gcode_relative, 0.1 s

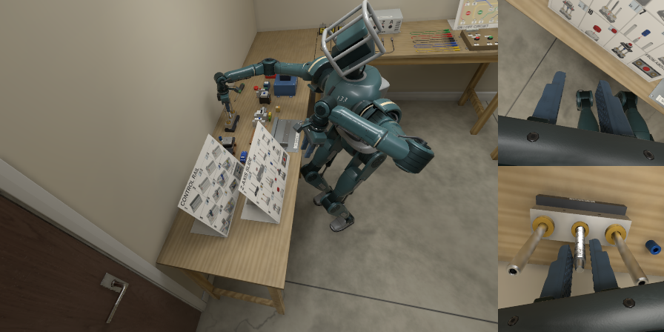R 535 -490 956, 0 0 -100, 24 97 0, 20. L 381 217 1160, 30 -6 -95, -19 -98 0, 35. Base. Camera 717 807 1912, -11 -64 -76, -92 35 -16

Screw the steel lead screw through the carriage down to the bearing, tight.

T1 G91 G1 X0.0 Y0.0 Z0.0 A0.0 B0.0 C0.0 S8.4
